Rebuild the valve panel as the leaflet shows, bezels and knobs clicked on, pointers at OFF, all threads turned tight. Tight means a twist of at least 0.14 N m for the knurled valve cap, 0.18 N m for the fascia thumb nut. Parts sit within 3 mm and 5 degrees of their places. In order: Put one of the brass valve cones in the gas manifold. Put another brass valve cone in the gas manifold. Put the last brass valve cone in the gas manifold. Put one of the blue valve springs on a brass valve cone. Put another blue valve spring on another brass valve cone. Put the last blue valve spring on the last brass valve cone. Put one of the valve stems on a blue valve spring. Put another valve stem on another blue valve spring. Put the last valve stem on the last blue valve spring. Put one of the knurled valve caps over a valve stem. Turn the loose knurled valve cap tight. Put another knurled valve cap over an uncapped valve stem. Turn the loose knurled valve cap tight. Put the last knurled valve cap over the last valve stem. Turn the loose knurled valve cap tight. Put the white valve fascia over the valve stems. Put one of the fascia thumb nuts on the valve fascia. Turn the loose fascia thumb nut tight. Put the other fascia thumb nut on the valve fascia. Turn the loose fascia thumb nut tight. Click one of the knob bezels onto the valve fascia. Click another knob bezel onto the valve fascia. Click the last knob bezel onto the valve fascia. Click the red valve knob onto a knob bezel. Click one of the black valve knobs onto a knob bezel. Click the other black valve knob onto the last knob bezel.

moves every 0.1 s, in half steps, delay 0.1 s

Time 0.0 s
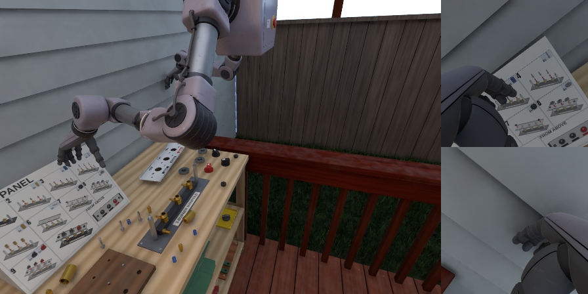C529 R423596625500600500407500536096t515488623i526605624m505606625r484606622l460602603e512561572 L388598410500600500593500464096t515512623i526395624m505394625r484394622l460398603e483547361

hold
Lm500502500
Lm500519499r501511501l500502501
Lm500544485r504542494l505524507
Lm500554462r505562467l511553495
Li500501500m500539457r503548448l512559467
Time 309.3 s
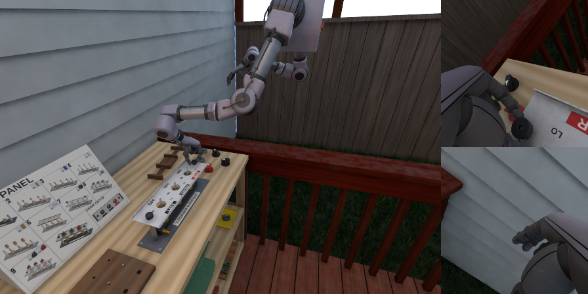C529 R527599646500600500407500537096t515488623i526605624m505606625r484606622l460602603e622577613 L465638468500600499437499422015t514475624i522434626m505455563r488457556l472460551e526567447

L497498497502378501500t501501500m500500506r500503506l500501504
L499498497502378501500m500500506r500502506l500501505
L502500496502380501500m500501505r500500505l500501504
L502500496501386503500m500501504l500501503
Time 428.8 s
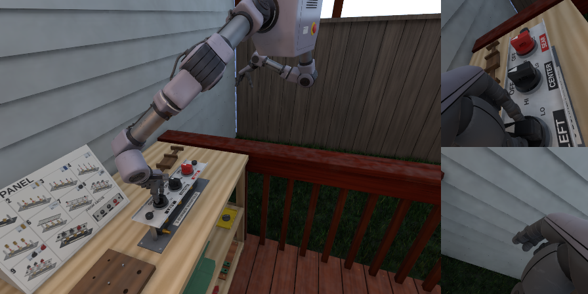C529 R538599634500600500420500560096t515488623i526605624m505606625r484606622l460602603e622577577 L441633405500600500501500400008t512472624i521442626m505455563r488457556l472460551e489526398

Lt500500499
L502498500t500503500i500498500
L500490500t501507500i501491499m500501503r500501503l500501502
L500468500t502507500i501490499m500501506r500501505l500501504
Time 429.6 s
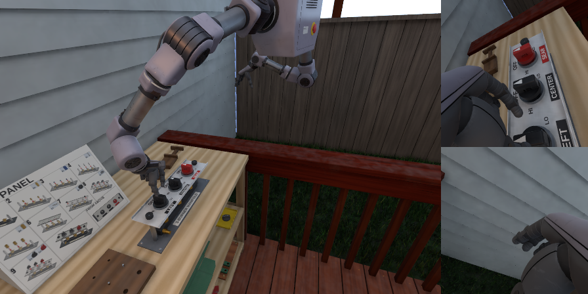C529 R538599634500600500420500560096t515488623i526605624m505606625r484606622l460602603e622577577 L444624408509599490492491401018t515477624i522431625m505456572r489459563l473462557e479509399

L524482548456532470500
L519480551454532482500m500500501
L519484557455530492500e436448554
L522488561460526497500e472476525
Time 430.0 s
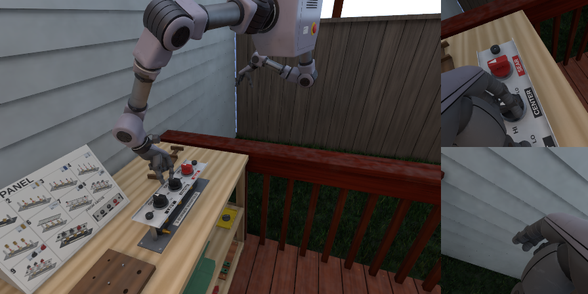C529 R539599634500600500420500560096t515488623i526605624m505606625r484606622l460602603e621577577 L448621415518590460471466410018t515477624i522431625m505457574r489460565l473462560e470501405

L525492566471516504500r500500501e525518477
L524494560480508511500e552544455
L523494558486506514500e581578440
L526494562489500521500e571572455
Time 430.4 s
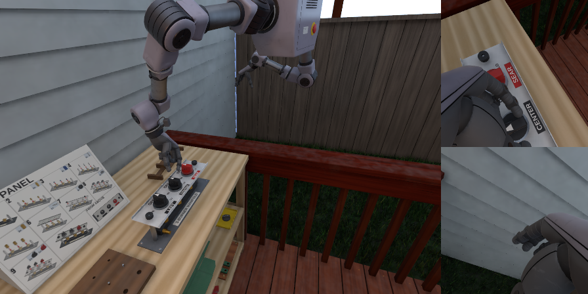C529 R538599634500600500420500560096t515488623i526605624m505606625r484606622l460602603e622577577 L453618428509580441463448423018t515477624i522431625m505457574r489460566l473462560e475506402

L536496577494488527500e554554471
L539494584500476532500e543536480
L541494586509462536500e528516486
L538492578515450536500e526506485
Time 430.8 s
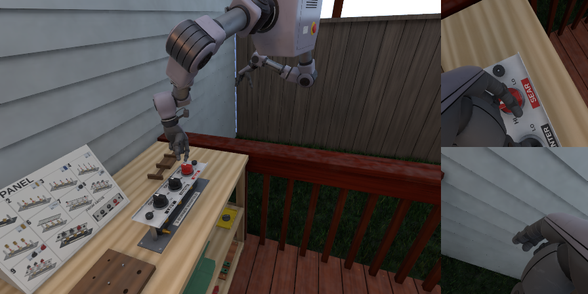C529 R539599634500600500420500560096t515488623i526605624m505606625r484606622l460602603e622577577 L460617445501581441488442420018t515477624i522431625m505457574r489460566l473462560e484514397

L528490562518446533500e528504486
L522490549518442531500e561534478
L516490534519442527500e584552475
L511490526519438527500e608570478
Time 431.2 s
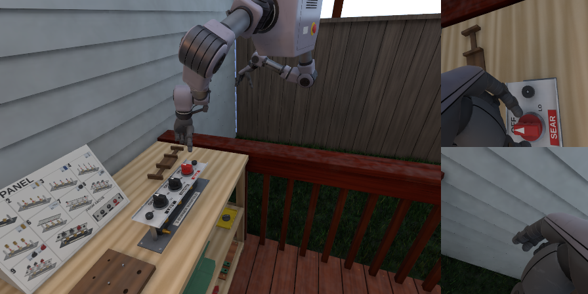C529 R538599634500600500420500560096t515488623i526605624m505606625r484606622l460602603e622577577 L465615456504588453532454417018t515477624i522431625m505457574r489460566l473462560e495520393

L508490517517438524500e612572489
L509490511515438522500e617576500
L509490505515436520500
L510490501514436518500
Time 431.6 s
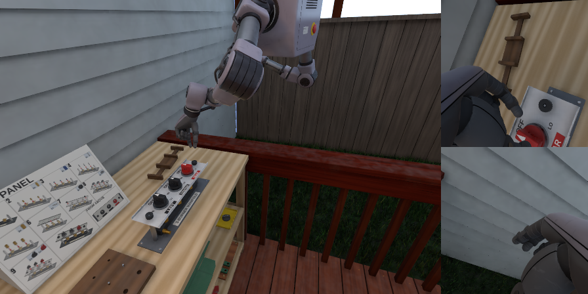C529 R538599634500600500420500560096t515488623i526605624m505606625r484606622l460602603e622577577 L467613460508594466571471436018t515477624i522431625m505457574r489460566l473462560e518534392

L513492496514436518500
L513494494512436518500
L517494490512436516500
L521494491512434514500
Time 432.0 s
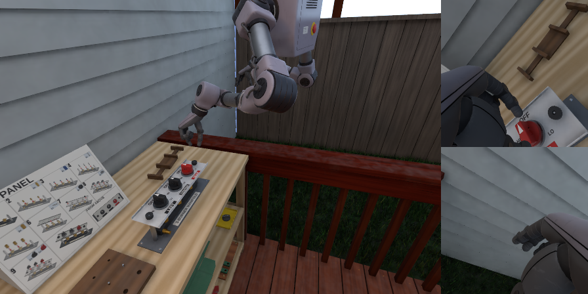C529 R538599634500600500420500560096t515488623i526605624m505606625r484606622l460602603e622577577 L470611459509597477594484469018t515477624i522431625m505457574r489460566l473462560e535543397

L524494487510436513500
L530496488510434513500
L534496490510434513500
L536496491509434511500
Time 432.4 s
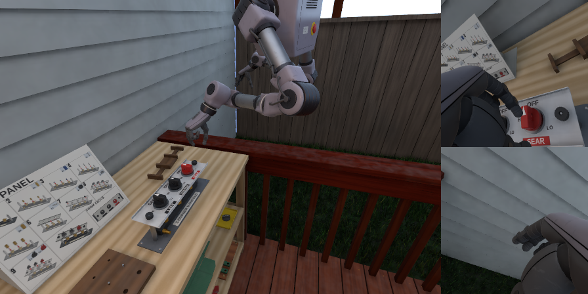C529 R539599634500600500420500560096t515488623i526605624m505606625r484606622l460602603e622577577 L476610457507599491598495520018t515477624i522431625m505457574r489460566l473462560e560554414

L538498491507434511500
L542498491507432509500
L541498493505434509500
L537500495503440508500
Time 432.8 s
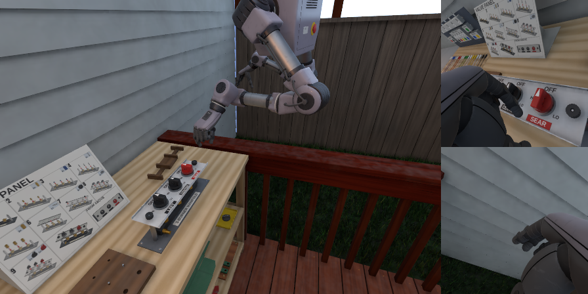C529 R539599634500600500420500560096t515488623i526605624m505606625r484606622l460602603e622577577 L484609456502600499579499562018t515477624i522431625m505457574r489460566l473462560e575559432

L531514498501460504500
L524522499502484500500
L512516498500496500500
hold
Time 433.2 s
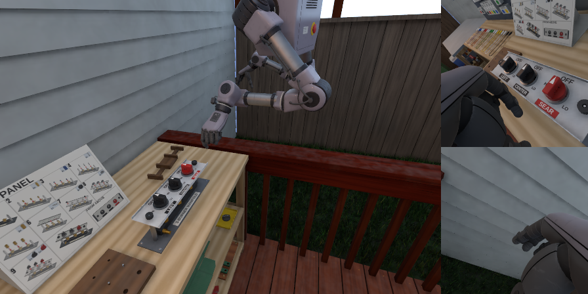C529 R538599634500600500420500560096t515488623i526605624m505606625r484606622l460602603e622577577 L489612456500600500566500575018t515477624i522431625m505457574r489460566l473462560e579560440

hold
hold
hold
hold
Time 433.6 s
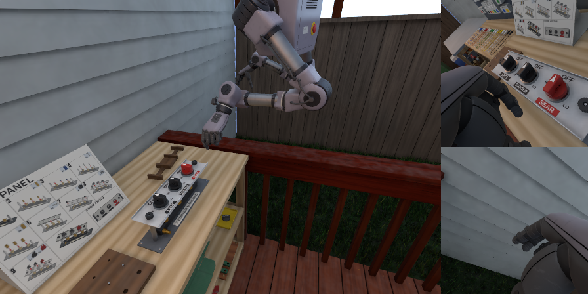C529 R538599634500600500420500560096t515488623i526605624m505606625r484606622l460602603e622577577 L489612455500600500566500575018t515477624i522431625m505457574r489460566l473462560e580559441

hold
hold
hold
hold
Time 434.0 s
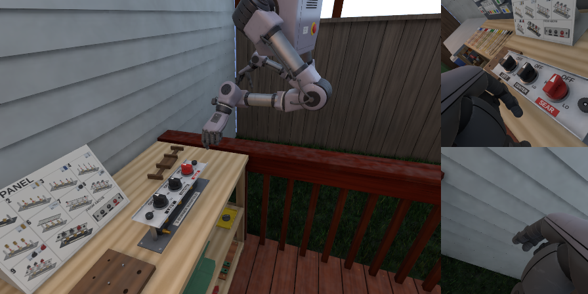C529 R538599634500600500420500560096t515488623i526605624m505606625r484606622l460602603e622577577 L489612456500600500566500575018t515477624i522431625m505457574r489460566l473462560e580559441

hold
hold
hold
hold
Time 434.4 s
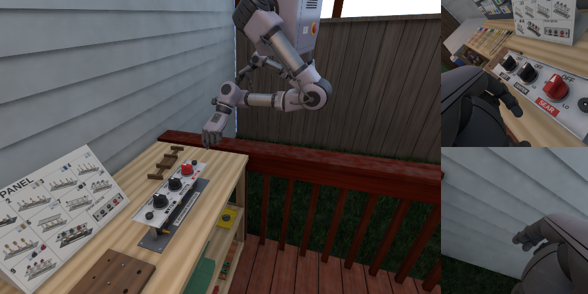C529 R538599634500600500420500560096t515488623i526605624m505606625r484606622l460602603e622577577 L489612456500600500566500575018t515477624i522431625m505457574r489460566l473462560e580559441

done
